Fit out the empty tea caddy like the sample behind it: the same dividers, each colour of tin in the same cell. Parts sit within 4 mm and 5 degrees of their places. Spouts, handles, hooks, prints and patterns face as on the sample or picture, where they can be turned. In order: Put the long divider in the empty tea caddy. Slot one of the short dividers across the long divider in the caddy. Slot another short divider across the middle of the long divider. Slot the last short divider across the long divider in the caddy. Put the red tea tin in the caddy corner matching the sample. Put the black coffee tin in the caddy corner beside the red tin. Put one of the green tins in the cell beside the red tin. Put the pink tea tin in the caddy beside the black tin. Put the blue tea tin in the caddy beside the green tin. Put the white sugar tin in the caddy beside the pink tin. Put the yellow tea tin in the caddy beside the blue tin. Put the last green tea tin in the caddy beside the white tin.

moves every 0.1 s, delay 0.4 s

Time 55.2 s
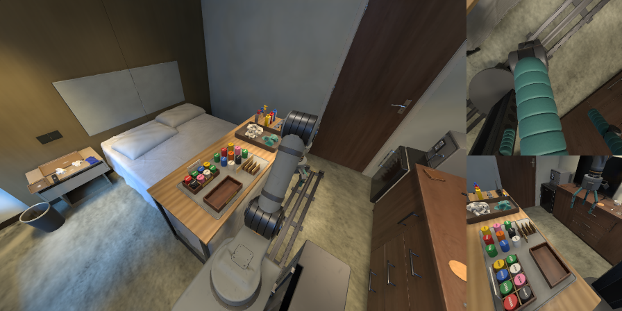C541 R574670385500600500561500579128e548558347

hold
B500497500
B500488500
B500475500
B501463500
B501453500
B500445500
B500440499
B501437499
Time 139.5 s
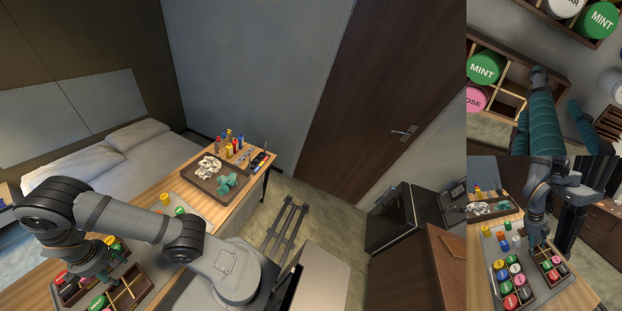C541 R379696296500600500445500583068e410571294

R497501556
R498504552
R498509545
R498512532
R499513517
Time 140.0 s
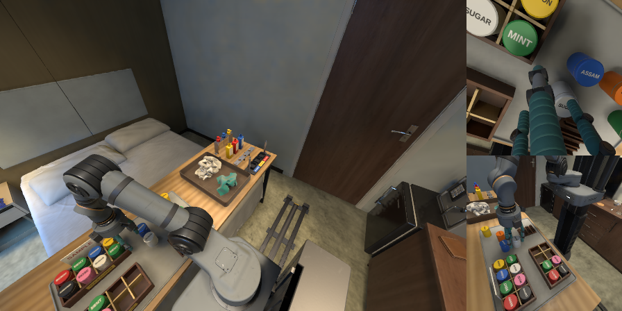C541 R377696327500600499445501583068e412574315

R499510506
hold
hold
hold
hold
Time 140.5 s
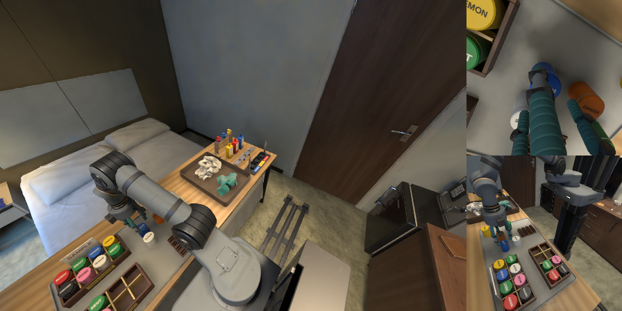C541 R377701344500600499445501583068e413582328

hold
R499500499
hold
hold
hold
R501504501
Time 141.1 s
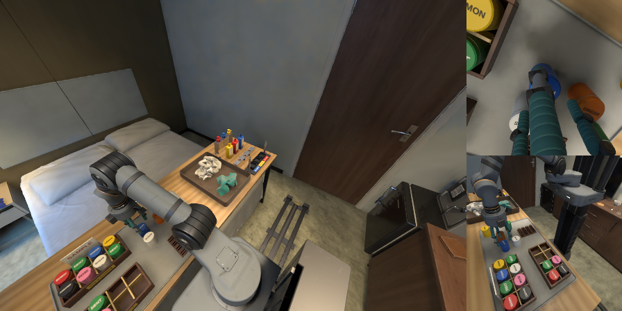C541 R377702345500600500445500583068e413583329

R501509502
R500516502
R500519501
R500515500
R500509500500500500460
R500504500500500500460
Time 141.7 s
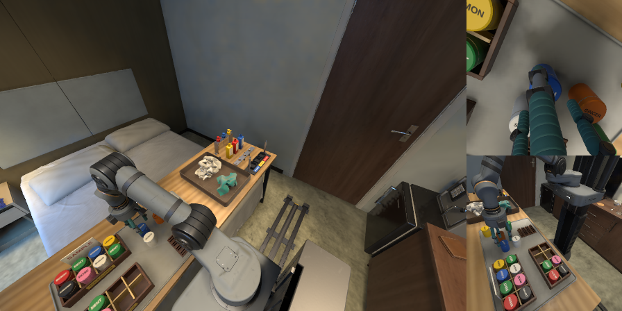C541 R377703345500600500445500583068e412584329

R500502500500500501460
R499501500500500501460
R500500500500499500460
R500500500500499500490
R500500500500500500490
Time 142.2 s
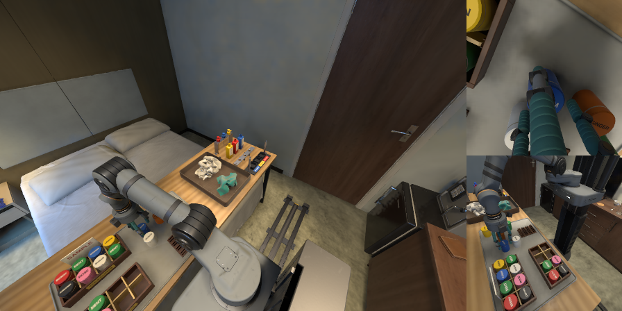C541 R377710345500600500445500584063e410589330

R500500500500500500490
hold
hold
hold
R500494500
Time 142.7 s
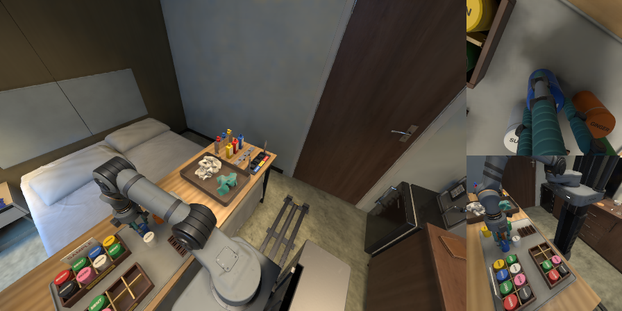C541 R377710345500600500444500583050e410589330

R500487499500501500500
R500476496
R501468490500502500500
R501464479500503499500
R501466467500504499500
R501474458500504499500
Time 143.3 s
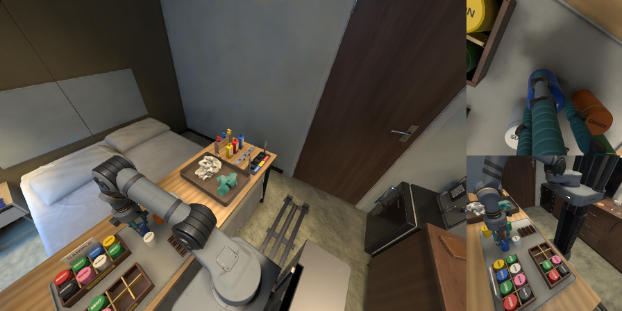C541 R377708345500600500445500583050e411587330

R501483452500503499500
R501490450500503499500
R501494450500504500500
R501497449499504500500
R501499449499503500500
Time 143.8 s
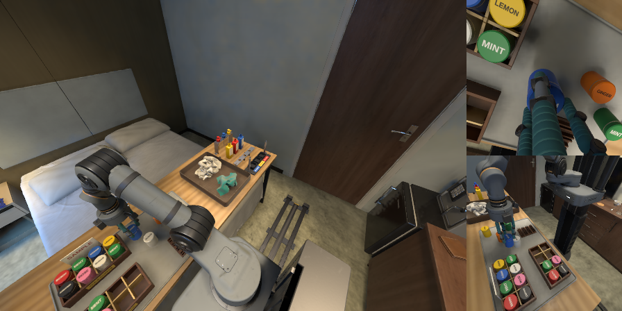C541 R377691332500600500450499586050e415573319

R501500449499503500500
R501500451500504500500
R501500458500503500500
R501500466499502499500
R500502478
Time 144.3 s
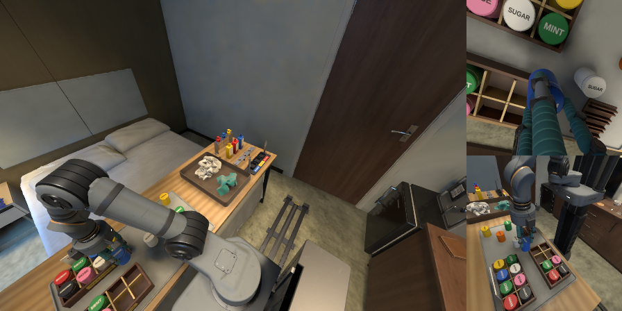C541 R377687304500600500455500589050e414567301

R500503488
hold
R500500499500500501500
hold
hold
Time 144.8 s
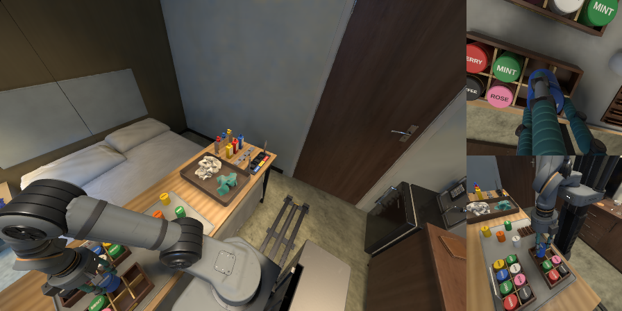C541 R377688284500600500460500592050e413566287

hold
hold
R500504500
R501510500
R500519500500501500500
R500526500
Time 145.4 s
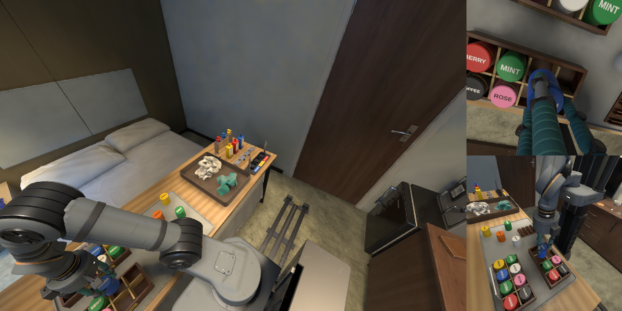C541 R377688283500600500460500592050e413566286

R499528500
R500527500
R500523500
R500518500
R500512500
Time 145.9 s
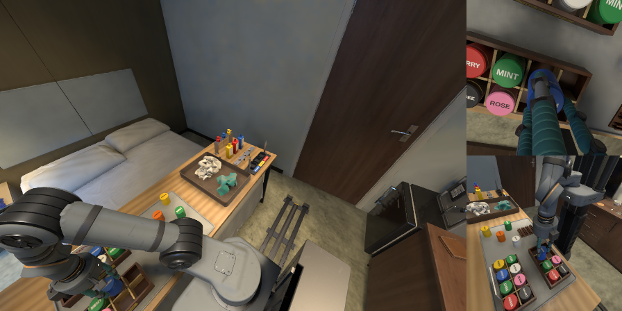C541 R378696283500600500461500592050e409571286

R500508500
R500504500
hold
hold
R500500500500500500511
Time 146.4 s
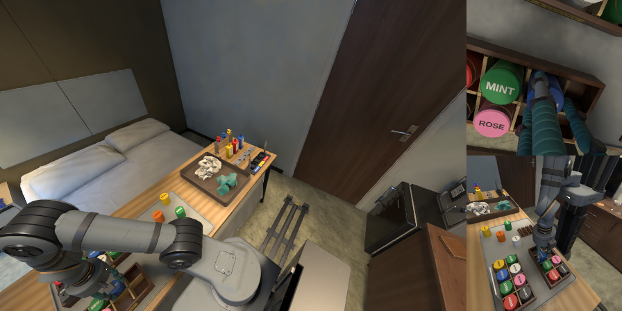C541 R378708283500600500461500592050e403580285

hold
hold
hold
R500497500
R500491500
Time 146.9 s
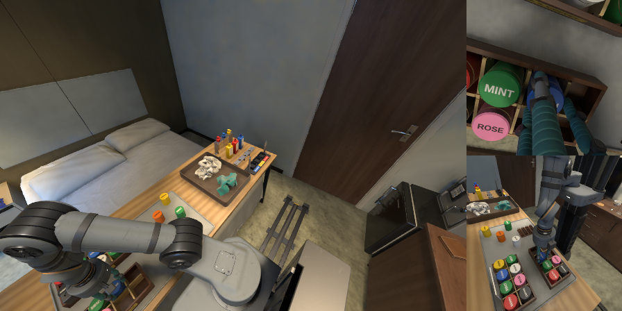C541 R378709283500600500461500592051e403580285

R501483502
R502477504
R504478513500498499500
R508484527500496499500
R511492540500494500507
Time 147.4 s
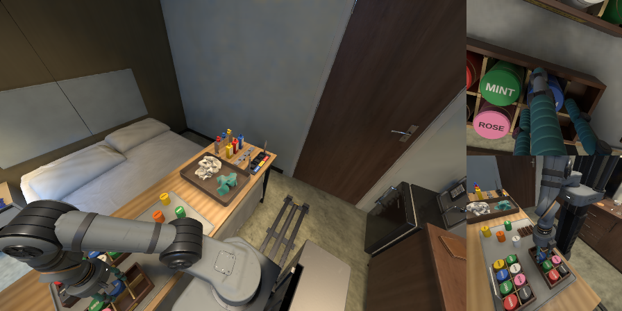C541 R378707283500600500461500592061e403579285

R514497548500493500500
R514499550500493500500
R515500549500493499500
R514501549500493499500
R514502549501494500500
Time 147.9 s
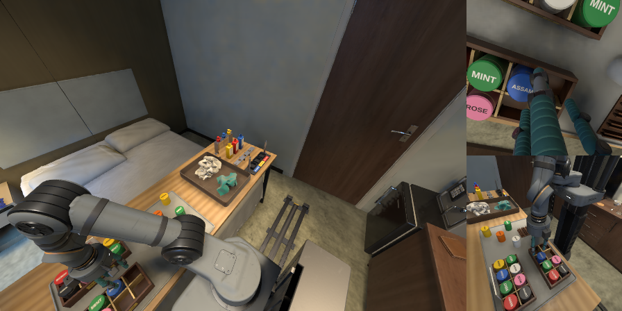C541 R381698293500600500456500590062e410571294

R513503545501494500500
R511505538500495500500
R508507527500496500500
R504509515
R502507506501499500500
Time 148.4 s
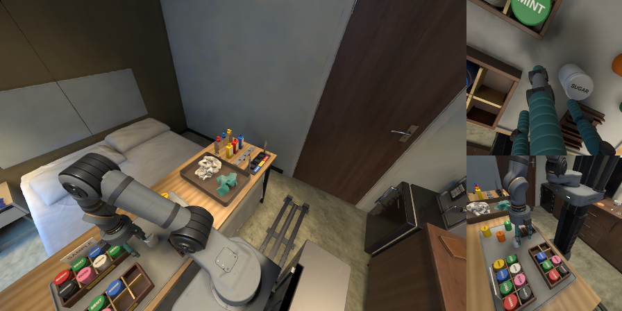C541 R389698320500600500444500583068e416571314

R500503502
hold
hold
hold
R499504500
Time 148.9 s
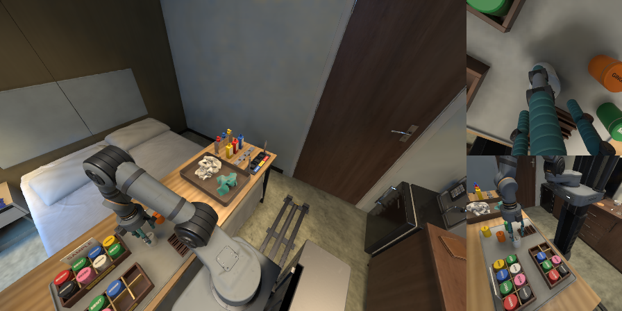C541 R392701333500600500439500579068e417574324

R499509500
R499515501
R499518501
R500514500
R500508500500500500460
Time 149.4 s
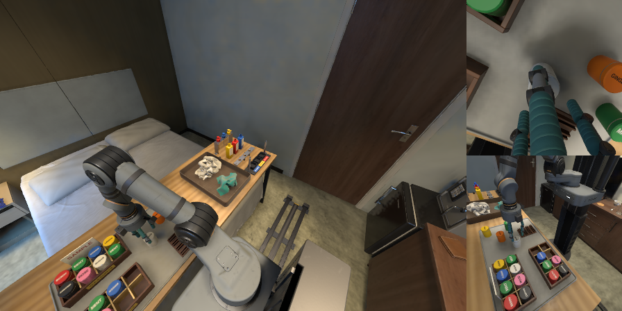C541 R392702333500600500439500579068e417574324

R500504500500500500460
R500502500500500500460
R500501500500500500460
R500500500500500500460
R500500500500500500490
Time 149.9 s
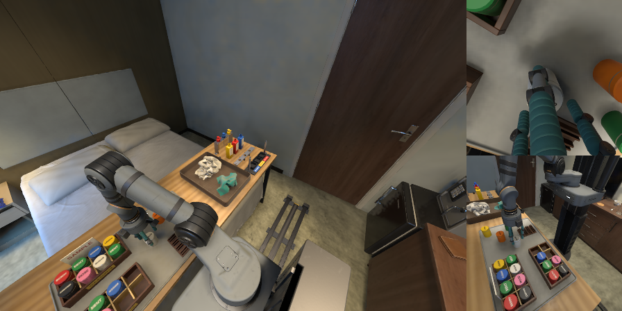C541 R392709333500600500439500579067e414580325

R500500500500500500490
R500500500500500500490
hold
hold
R500493500
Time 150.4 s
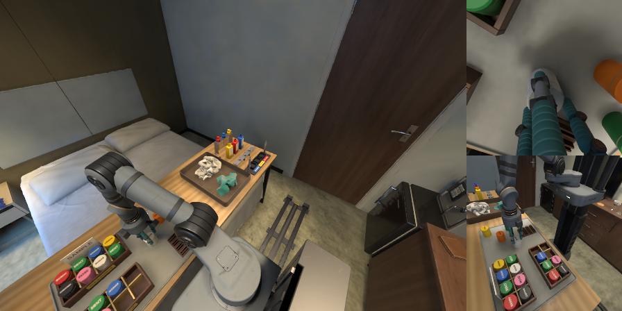C541 R392710333500600500439500579050e413581325

R500485499
R500473493
R501463485500501500500
R500461472500502500500
R499467459
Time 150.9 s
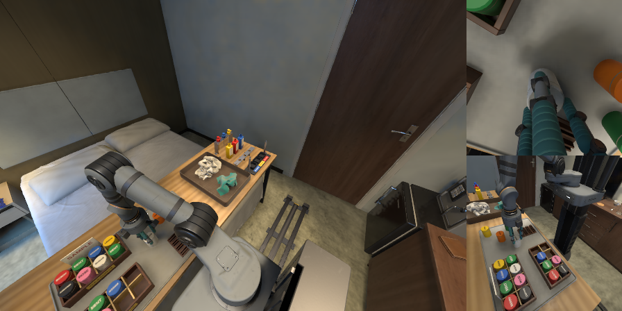C541 R392709333500600500439500579050e414580325

R498478450500501499500
R498487446500502499500
R498494445
R498497444499501500500
R498499444499502500500e494497459
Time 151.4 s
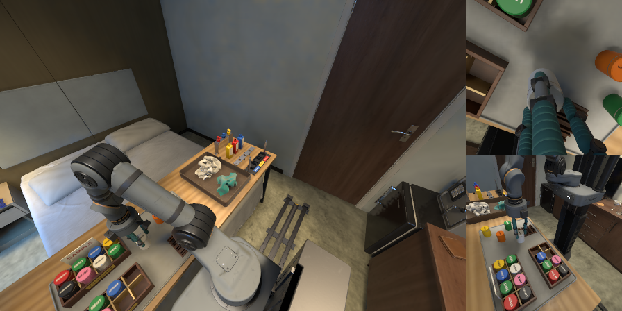C541 R391691322499600500441499580050e421566314

R499500445
R498500451500501500500
R498500459
R499501473499501500500
R500502486
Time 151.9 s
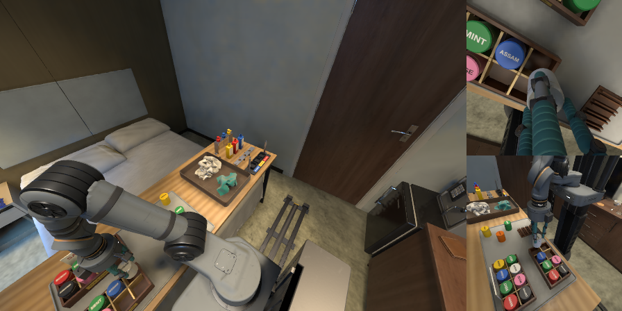C541 R390687292500600500443500582050e419561292

R500502494
hold
hold
hold
hold
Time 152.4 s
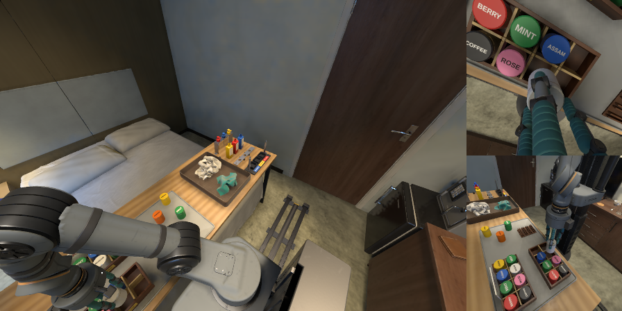C541 R390688274500600500445500583050e418561279

R500500501
hold
R500500501
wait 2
R500504500
R500510500
R499519500
R499525500
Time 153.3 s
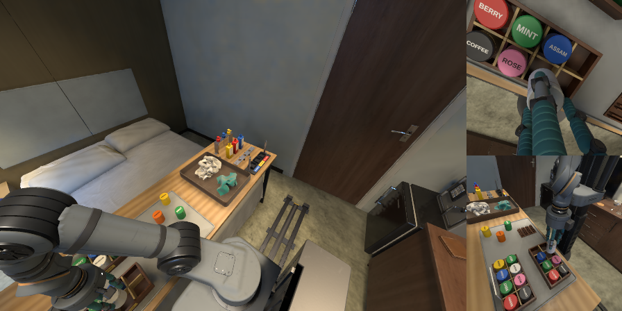C541 R390688273500600500445500583050e418562279

R500528500
R500527500
R500523500
R500518500
R500513500
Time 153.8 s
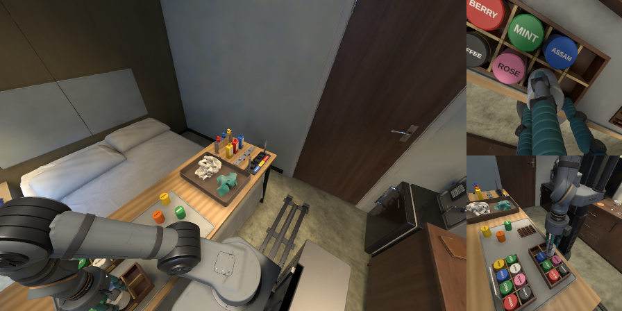C541 R390697273500600500445500583050e413567278

R500508500
R500504500
hold
hold
R500502500500500500511
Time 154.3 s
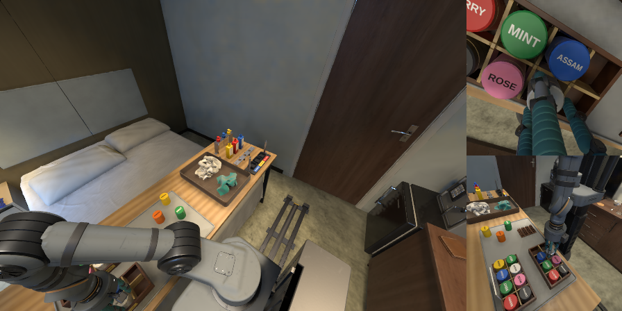C541 R390708273500600500445500583050e406576277

hold
hold
hold
hold
hold
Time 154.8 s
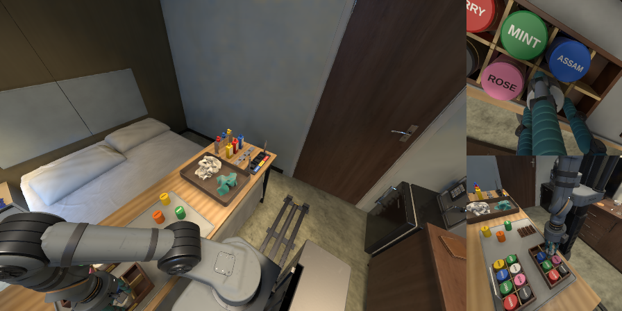C541 R389708273500600500445500583052e405576276

R500496500
R500488500
R500480503
R501473506
R501474518
R500482535
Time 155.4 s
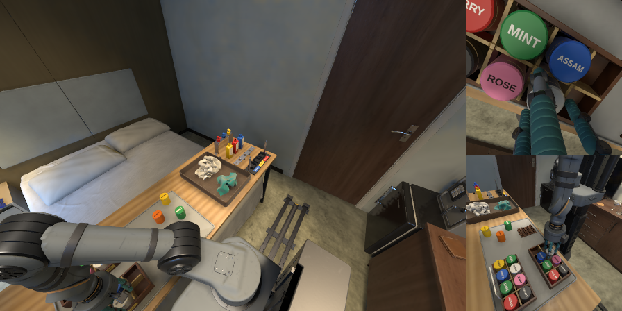C541 R390708273500600500445500583061e405576276

R500492549500500499507
R500498556
R500499557
R500500557
R500500557
